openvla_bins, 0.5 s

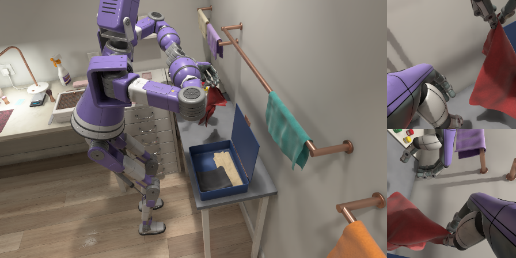R 91 -207 1272, 65 72 25, 43 -61 67, 0, tips 15 37 125, 21 50 125, 4 48 126, -12 47 122. L 34 -223 1448, 14 89 43, -99 12 8, 36, tips 15 -21 125, 21 -72 125, 4 -72 125, -12 -73 122. Base. Camera 1757, -6 -75 -65

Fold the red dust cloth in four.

128 128 128 127 127 121 1 128 128 128 128 128 128 128 128 128 128 128 128 126 123 129 125 131 130 95 128 128 128 128 128 128 128 128 128 128 128 128 128 128 128
